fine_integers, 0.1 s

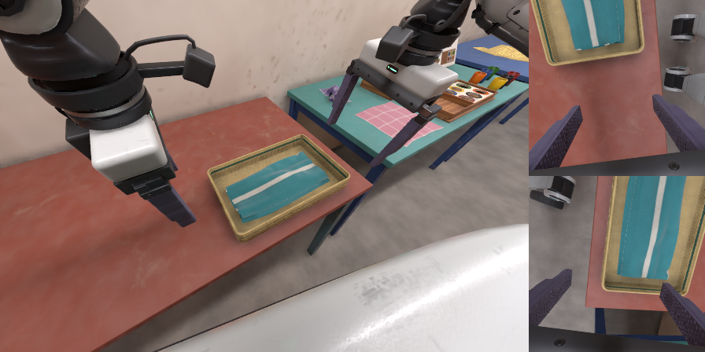R 383 -311 1042, 14 3 -99, 97 19 14, 128. L 356 65 1040, 14 3 -99, -97 -20 -14, 102. Base. Head -18 50. Camera 143 -24 1289, 61 -20 -77, -31 -95 0
38274,-31124,104161,19331,23548,1631,12800,35582,6502,103987,-23442,19195,-1360,10208,0,0,0,-3148,8739

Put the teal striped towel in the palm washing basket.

38123,-31120,104257,19353,23586,1588,12800,35495,6696,103992,-23419,19196,-1288,10207,0,4,6,-3128,8739
